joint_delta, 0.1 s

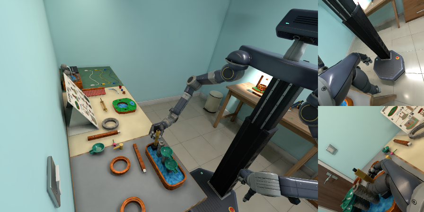R joints 81 50 -134 64 48 45 94, 499 -256 120, 50 86 -10, 87 -50 -1, 15, tips 15 31 124, 24 60 125, 6 61 125, -10 42 56, -22 41 51. L joints 66 57 -101 97 91 -100 -111, 294 213 151, -2 0 -100, 85 52 -1, 80, tips 15 1 124, 24 -94 126, 7 -94 126, -10 -40 66, -21 -39 59. Torso joints 690. Base. Camera 904 294 789, -48 -69 -55, -86 49 14

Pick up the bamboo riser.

R498489506484486505508485t502517495i499492498m500492497r500500500l501499501 L500500500499500500500499t500500500i500501500m500500500r500500500l500500499 B500500500
